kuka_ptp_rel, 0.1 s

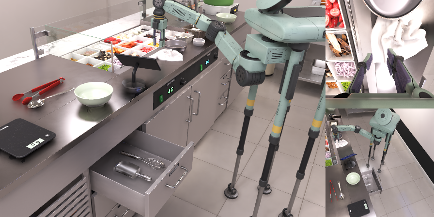R joints 86 108 -78 54 100 -110 -71, 569 -522 991, 1 1 -100, -68 73 0, 39. Torso joints 570. Camera 1029 1302 1634, -23 -83 -50, -97 25 3

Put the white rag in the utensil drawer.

PTP_REL {A1 -1.09, A2 -0.15, A3 -0.30, A4 -2.82, A5 -0.81, A6 0.07, A7 -2.15}
GRIP(39.1)
